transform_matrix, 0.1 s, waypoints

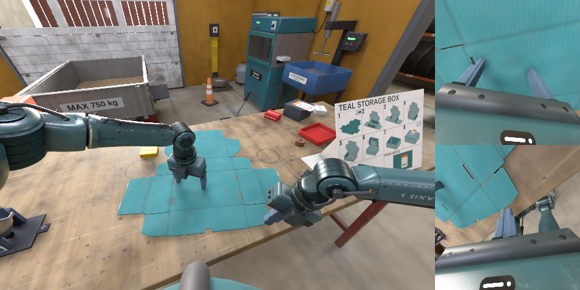R 337 -172 45, 14 39 -91, -36 -84 -41, 0. L 512 44 15, 6 -3 -100, -41 -91 0, 86. Base. Head -6 38. Camera 113 -9 486, 79 -8 -61, -10 -99 0
right matrix: 0.924 -0.356 0.140 0.337 -0.382 -0.840 0.386 -0.172 -0.020 -0.410 -0.912 0.045; gripper: 0.000
left matrix: 0.912 -0.406 0.060 0.512 -0.405 -0.914 -0.027 0.044 0.066 0.001 -0.998 0.015; gripper: 0.086
base: 0.000 0.000 0.000
head: -0.103 0.662

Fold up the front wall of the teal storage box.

right matrix: 0.694 -0.705 0.149 0.328 -0.717 -0.655 0.239 -0.148 -0.071 -0.273 -0.959 0.041
left matrix: 0.911 -0.407 0.064 0.512 -0.405 -0.913 -0.035 0.044 0.072 0.006 -0.997 0.004
head: -0.090 0.659
